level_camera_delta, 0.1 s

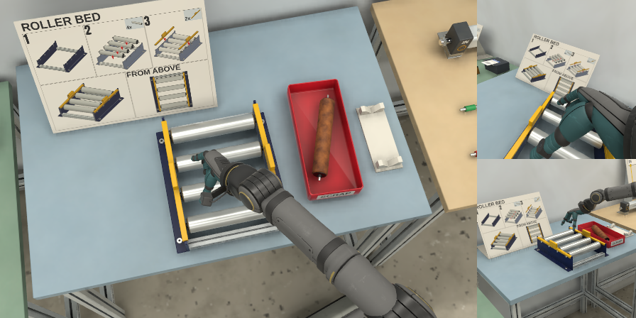R -76 1095 405, -48 87 -10, -20 0 98, 59, tips 13 -11 103, 13 86 105, 5 37 62. Camera 1284, 1 93 38, 100 -1 0

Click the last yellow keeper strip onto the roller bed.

done
